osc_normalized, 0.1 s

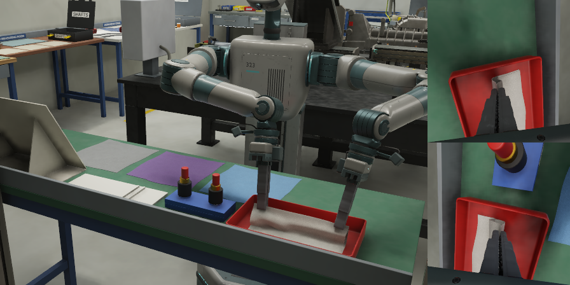R 715 139 58, 36 7 -93, -93 13 -35, 3. L 744 345 58, 32 -17 -93, 93 -13 34, 2. Base. Camera 1837 371 645, -89 -30 -34, -32 95 1

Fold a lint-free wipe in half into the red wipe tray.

[-0.024, 0.004, -0.027, 0.000, 0.000, 0.000, 0.95, -0.024, 0.001, -0.030, 0.000, 0.000, 0.000, 0.95, 0.000, 0.000, 0.000]
